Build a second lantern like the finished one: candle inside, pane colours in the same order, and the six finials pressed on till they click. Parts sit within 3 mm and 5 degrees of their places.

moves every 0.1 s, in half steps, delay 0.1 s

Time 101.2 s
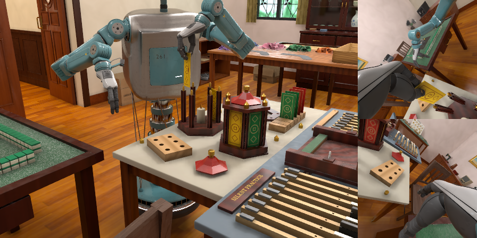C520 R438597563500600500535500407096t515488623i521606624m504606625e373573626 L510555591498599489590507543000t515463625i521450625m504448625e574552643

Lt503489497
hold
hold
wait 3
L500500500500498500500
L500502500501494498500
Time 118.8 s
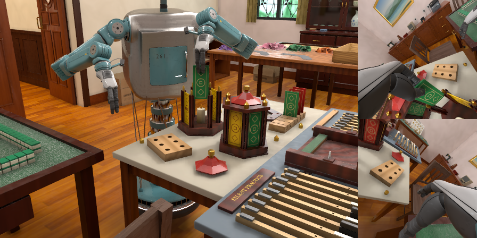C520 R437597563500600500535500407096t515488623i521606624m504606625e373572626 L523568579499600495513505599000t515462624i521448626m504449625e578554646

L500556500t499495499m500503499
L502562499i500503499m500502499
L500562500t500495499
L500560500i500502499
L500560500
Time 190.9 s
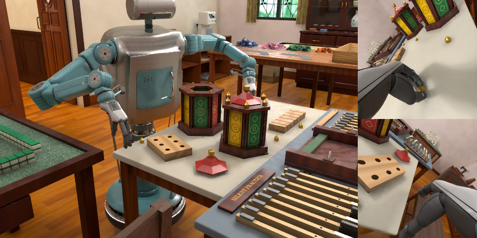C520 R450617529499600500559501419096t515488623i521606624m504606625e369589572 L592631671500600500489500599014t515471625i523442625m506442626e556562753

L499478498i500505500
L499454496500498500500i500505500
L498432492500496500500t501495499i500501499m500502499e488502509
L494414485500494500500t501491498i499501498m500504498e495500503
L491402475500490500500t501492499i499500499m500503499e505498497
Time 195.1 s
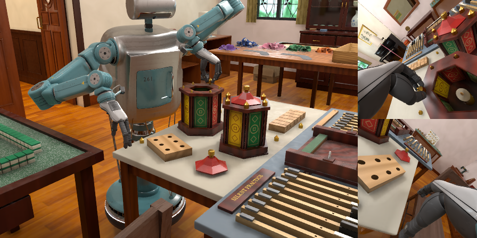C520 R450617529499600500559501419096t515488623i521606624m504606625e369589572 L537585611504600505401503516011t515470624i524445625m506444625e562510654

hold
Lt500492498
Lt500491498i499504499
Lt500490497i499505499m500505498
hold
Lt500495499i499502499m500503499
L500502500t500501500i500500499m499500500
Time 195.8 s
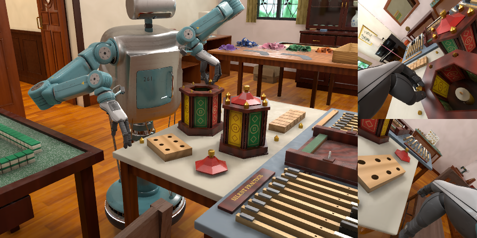C520 R449617529499600500559501419096t515488623i521606624m504606625e369589572 L537585610504600505401504516010t515469624i524445625m506444625e562510653

Li500499500m500499500
L500500500t500502500i500498500m500498500
Lt500502500i500497500m500497500
Lt500503500i500497500m500497500
Lt501509500i500488500m500489500
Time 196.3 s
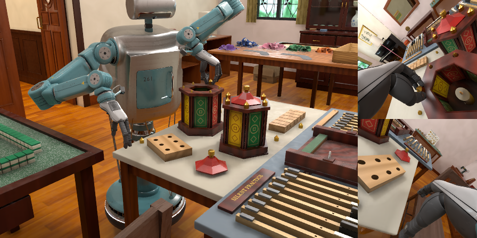C520 R450617529499600500559501419096t515488623i521606624m504606625e369589572 L537585610504600505401503516015t514471624i524442625m506441625e562510653

Lt501511500i500488500m500489500
Lt501511500
Lt501508500
L500498500t500508500i500495500m501495500
L500490500t500508500i500495500m501494500
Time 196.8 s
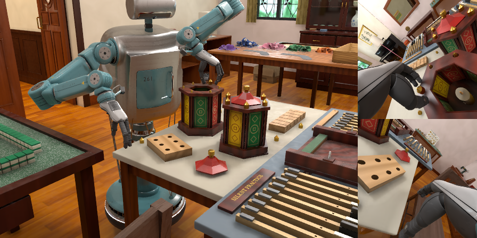C520 R450617529499600500559501419096t515488623i521606624m504606625e369589572 L537585611504600505401503516040t516484624i524429625m506429625e562510654

L504474501t500503500
L512454499t500497500
L526440495500496500500t500494500
L544434493500492500500t500494500
L563442490498490501500
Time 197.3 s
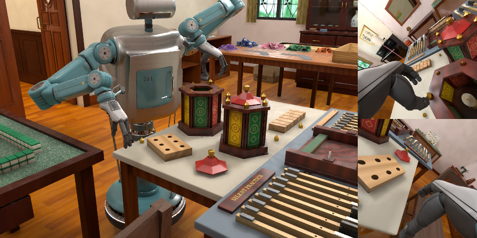C520 R449617529500600500559500419096t515488623i521606624m504606625e369589572 L542573610504600505401503513044t515484624i524425625m507424625e564507661

L581460487498488501500
L597482485498486501500
L605504483498484501500e532524527
L608520484498482501500e530528519
L608530484498482501500e528532511
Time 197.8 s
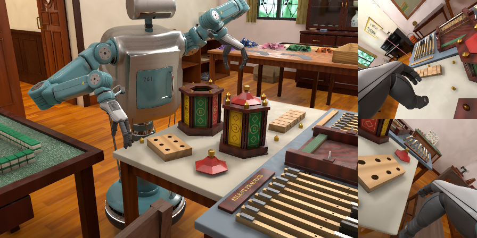C520 R450617529500600500559501419096t515488623i521606624m504606625e369589572 L566570606502600504400502500042t516482624i524425625m507424625e572512669

L605536483498484501500e524532504
L603542483498484499500
L601548484498484499500
L599554484498486499500
L597558483498486499500
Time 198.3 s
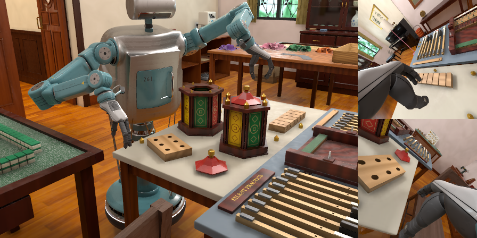C520 R450617529500600500559500419096t515488623i521606624m504606625e369589572 L593581602501600503401501486042t516482624i524425625m507424625e578521668

L595560483496486499500
L593562484496486499500
L591566483498486499500
L587570484498486499500
L582576483498488499500
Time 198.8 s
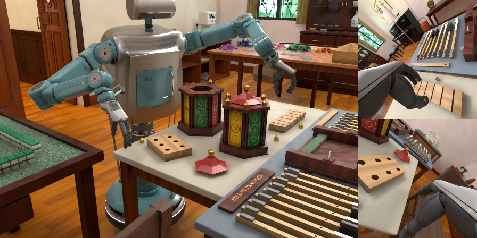C520 R450617529499600500559501419096t515488623i521606624m504606625e369589572 L617597598500600502404500473042t516482624i524425625m507424625e580534661

L575580487498488499500
L564584485498490499500
L550582487496492499500
L534576489
L519560493498498499500
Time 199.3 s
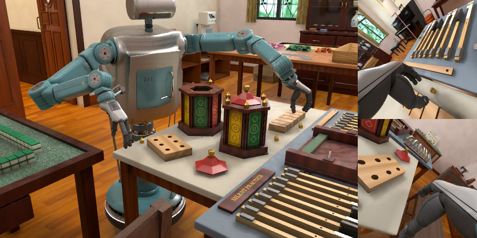C520 R450617529499600500559501419096t515488623i521606624m504606625e369589572 L633617595500600500406500465042t516482624i524425625m507424625e578551650

L509540496
L503522497500498500500
hold
hold
L500500500
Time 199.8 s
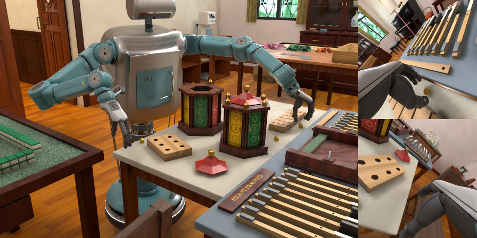C520 R450617529499600500559501419096t515488623i521606624m504606625e369589572 L634623595500600500407500464042t516482624i524425625m507424625e576556648

hold
L500502500t500499500i500501500m500502500
L500510500t500496500i500504500m500505500
L500522500
L500530500i500504500m500505500
L500532500t499497500i500504500m500505500
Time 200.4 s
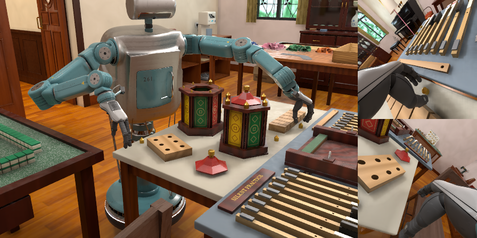C520 R450617529499600500559501419096t515488623i521606624m504606625e369589572 L635627595500600500407500464034t516479624i524429625m507429625e576559647

L499524498t499497500m500505500
L500516500t500497500i500504500m500505500
Lt500497500i500504500m500505500
L500502500t500496500m500505500
Li500504500m500505500
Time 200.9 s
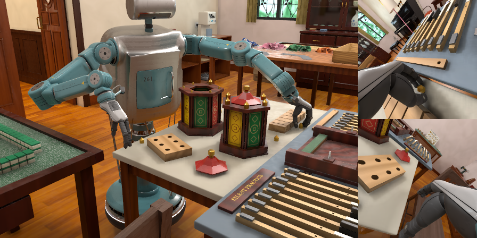C520 R450617529499600500559501419096t515488623i521606624m504606625e369589572 L635631595500600500407500464024t515475624i524435625m507437625e575561646

Lt500496500i500504500m500505500
Lt500496500m500505500
Lt500496500i500504500m500505500
Lt500496500i500504500m500505500
Lt500501500i500504500m499500500
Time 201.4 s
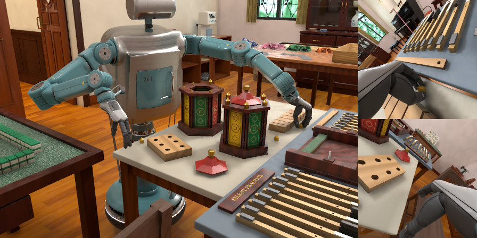C520 R450617529499600500559501419096t515488623i521606624m504606625e369589572 L634631595500600500407500464013t515470624i524440625m507443626e575561646

Li500504500
L498492501500502500500i500504500m500499499
L494480502t500498500i499500500m500501500
L485460500500506500500t500494499i499501499m500503499
L473444499500512500500t501493499
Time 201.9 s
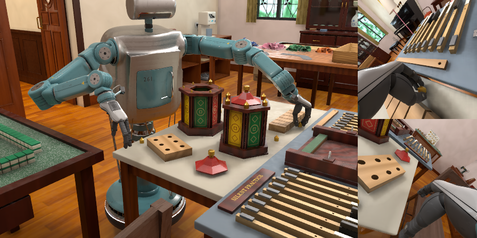C520 R450617529499600500559501419096t515488623i521606624m504606625e369589572 L633627595500600500406500466013t515471624i523442625m506443625e577557649

L456432499500518500500e524432545
L440428501500524500500t500494499i500503500m500503499e521426550
L426432501500530500500t500493498i500503499e518434551
L417438499501534502500t500492498i499504499m500504498e513446548
L411444499501538502500i499504498m500505498e508450546
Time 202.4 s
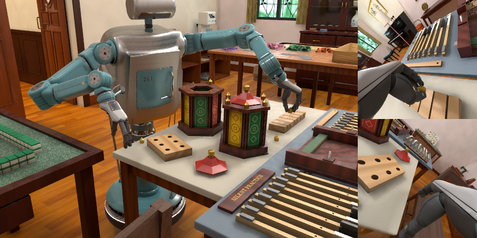C520 R450617529500600500559500419096t515488623i521606624m504606625e369589572 L617609595501600500401501488011t515469624i524443625m506444625e582541662

L409450499501538502500t500491497i499505498
L409452499501538502500
L408454497501538502500i499504499
L409454499501538502500
L409454499501538502500e494470518
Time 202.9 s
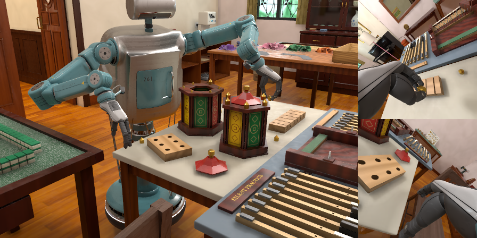C520 R450617529499600500559501419096t515488623i521606624m504606625e369589572 L591596595500600500403500526010t515469624i523443625m507444625e583532671

L409454499500538500500e492466517
L409456499500538500500e490470509
L411456499502538501500e489472507
L411456499502538501500e489472505
L409456499501538502500e488474503
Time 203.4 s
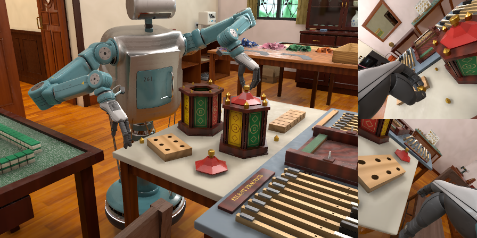C520 R450618529499600500559501419096t515488623i521606624m504606625e369589572 L570585594501600500416500554010t515469624i523443625m507444625e580524673

L409458499501538502500e485472498
L415468498501536502500
L421478498500532500500
L436492500500526500500
L451502501501522502500
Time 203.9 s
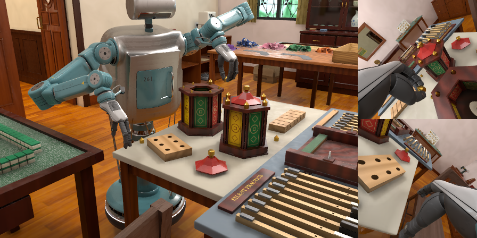C520 R450617529499600500559501419096t515488623i521606624m504606625e369589572 L549578594501600500436501577010t515469624i523443625m507444625e577518671

L469508500501514502500
L484508500
L494506500500502500500
L498504499
hold
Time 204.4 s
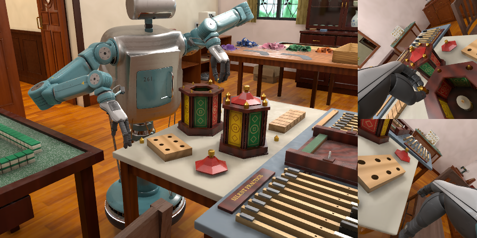C520 R450617529499600500559501419096t515488623i521606624m504606625e369589572 L544579594500600500441500581010t515469624i523443625m507444625e577519670

hold
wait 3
L500502500499500496500
L499506498500500492500
L499512498501500489500
L501518498501502489500
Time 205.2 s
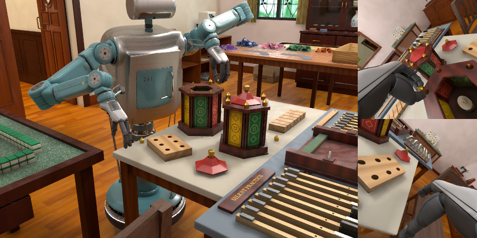C520 R450617529499600500559501419096t515488623i521606624m504606625e369589572 L544581594505600500441503581010t515469624i523443625m507444625e576518668

L502520499499502490500t500492498m499506497
L500520500500500494500
L498518501
L500514500
hold
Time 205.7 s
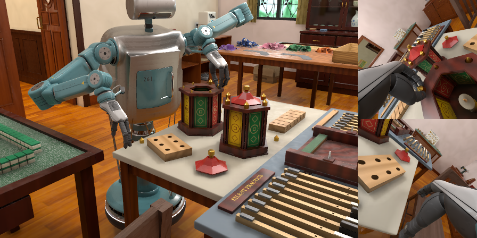C520 R450617529499600500559501419096t515488623i521606624m504606625e369589572 L544585594510600501442505581010t515469624i523443625m506445625e575520665

hold
L500504500
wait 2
L500502500t500496499i500502499m500502499
L500500500t500501500i500501500m500501500
Li500499500m500499500
Lt500502500i500498500m500498500
Lt500502500i500497500m500497500
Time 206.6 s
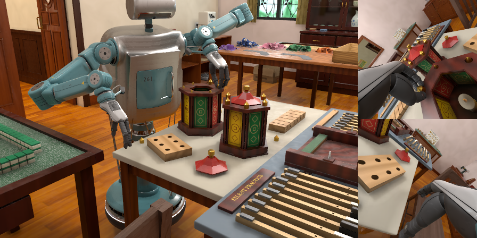C520 R450617529499600500559501419096t515488623i521606624m504606625e369589572 L544585594510600501442505581013t515470624i524442625m506444625e575520665

Lt500503500i500497500m500497500
Lt500509500i500489500m500488500
Lt500511500m500488500
Lt501511500
Lt501508500i500496500
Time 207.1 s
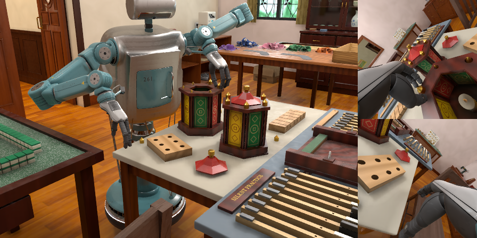C520 R450617529499600500559501419096t515488623i521606624m504606625e369589572 L544585594510600501442505581034t515480624i524431625m506431625e575520665

hold
L500498500t501509500i500494500m501495500
L501492502
L502482506500504500500t500504500e500488516
L501470512500510500500t499496500e504486530
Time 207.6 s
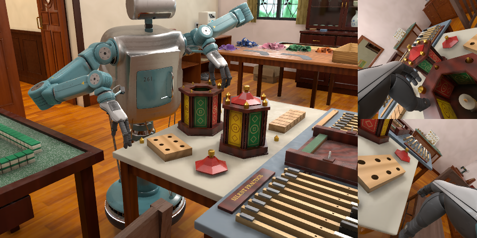C520 R450617529499600500559501419096t515488623i521606624m504606625e369589572 L545584594509600501442505582049t516489624i524425625m507426625e575519666

L503462520498516501500t499493500e510490545
L505464528499524502500
L505470536501530502500t500496500
L507478542501534502500
L507484544501536502500
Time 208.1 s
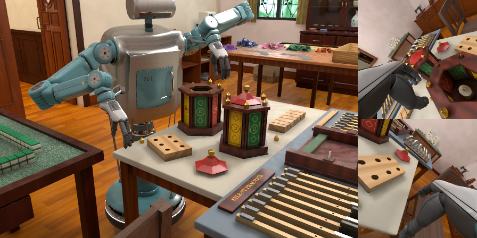C520 R450617529500600500559501419096t515488623i521606624m504606625e369589572 L546575602508600498462505592043t515483624i524425625m507425625e580520681

L508492546501538502500
L506494546502538501500
L508498546503538503500
L508502546503538503500
L508506546502538501500
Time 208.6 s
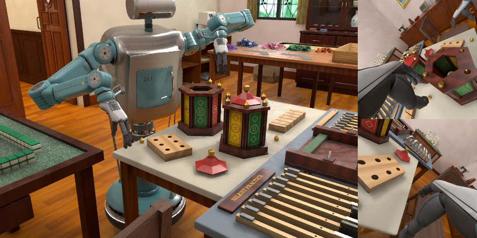C520 R450617529500600500559501419096t515488623i521606624m504606625e369589572 L547574614505600497495503600042t515482624i524425625m507425625e585530701

L506508546502538501500
L508512546502538501500
L508516546502538501500
L507520544502538501500
L507522544502538501500
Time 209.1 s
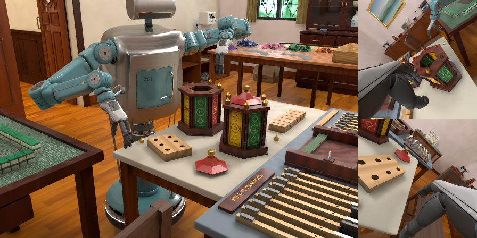C520 R450617529500600500559501419096t515488623i521606624m504606625e369589572 L549577626503600497529502596042t515482624i524425625m507425625e584542715

L507526544502538501500
L508532546502538501500
L506538546502538501500
L506546546502538501500
L507558544502538499500
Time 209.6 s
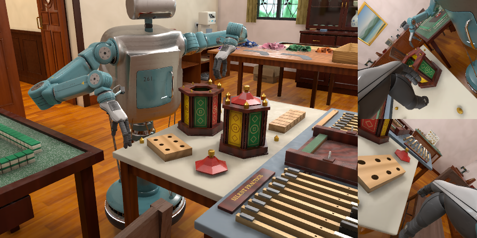C520 R450617529500600500559501419096t515488623i521606624m504606625e369589572 L551588639500600498562502579042t515482624i524425625m507425625e581551725

L506570540504536499500
L506582538504532499500
L506590531502528499500
L504596524502520499500
L502594516502514499500
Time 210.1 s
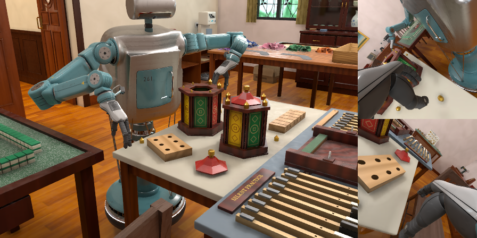C520 R450617529499600500559501419096t515488623i521606624m504606625e369589572 L552608646500600500578500562042t515482624i524425625m507425625e579556730

L500582508500508500500
L501564504500504500500
L501542502
L500524500
L500510500
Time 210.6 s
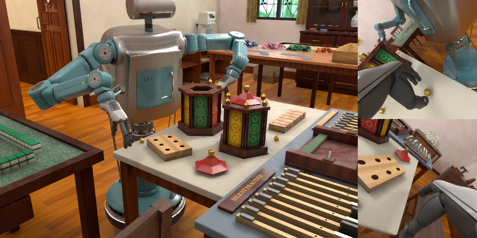C520 R450617529499600500559501419096t515488623i521606624m504606625e369589572 L552623648500600500581500559042t515482624i524425625m507425625e580557728

hold
hold
L500510500t500497500i500504500m500504500
L500522500t500496500
L500528500i500504500m500504500
L498528501t500497500i500504500m500504500
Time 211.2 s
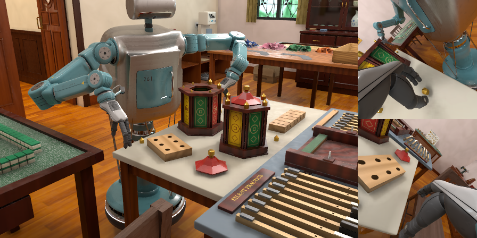C520 R450617529499600500559501419096t515488623i521606624m504606625e369589572 L552626648500600500581500559036t515480624i524428625m507428625e581558727

L498522501t500497500i500504500m500504500
L500514500i500504500m500504500
L502506499t500497500i500504500m500504500
Lt500497500i500504500m500504500
Lt500497500i500504500m500504500
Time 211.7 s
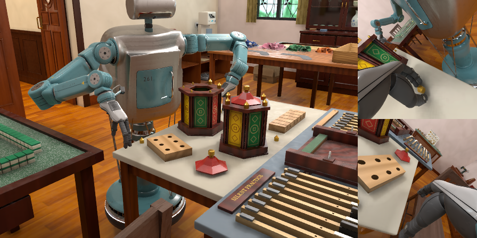C520 R450617529499600500559501419096t515488623i521606624m504606625e369589572 L552630648500600500581500559027t515476624i524433625m507434625e581558726

Lt500497500i500504500m500504500
Lt500497500i500504500m500504500
Lt500497500i500504500m500504500
Lt500497500i500504500m500504500
Lt499496500i500504500m500505500
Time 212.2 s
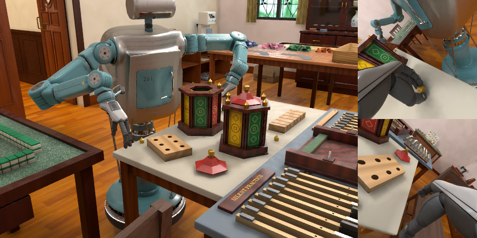C520 R450617529499600500559501419096t515488623i521606624m504606625e369589572 L552630648500600500581500559017t516472624i524439625m507440625e581558726

Li500505500m500505500
L500498500t500501500i500505500m499500500
L500488500t500501500i500505500
L500474500t500496499i500500499m500502499
L500450500t501491498i499501499m500505499
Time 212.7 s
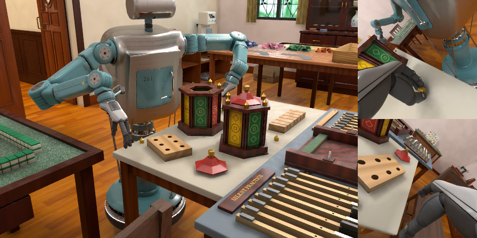C520 R450617529499600500559501419096t515488623i521606624m504606625e369589572 L552629648500600500581500559014t515472624i524445626m506442625e581558727

L498428499i499501499
L495408495500502500500m500503499
L489398490t499501502i501501501m500501501
L483396482500504500500t499500502i501503501m500503501
L474400474500506500500
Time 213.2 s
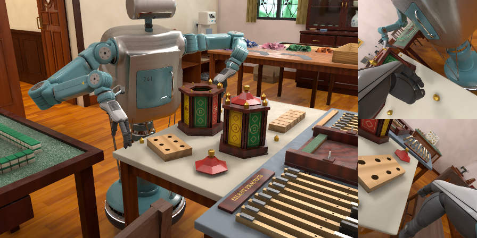C520 R450617529499600500559501419096t515488623i521606624m504606625e369589572 L551607646500600500581500558003t516465624i524446625m506447625e580555728

L463408462500508500500t500495500i500504500e527462443
Re500496500 L452418451501510502500t500494500e530448426
L441428441501512502500t500494500
L435440434500514500500
L432450429500514500500t500496499i499502499m500502499
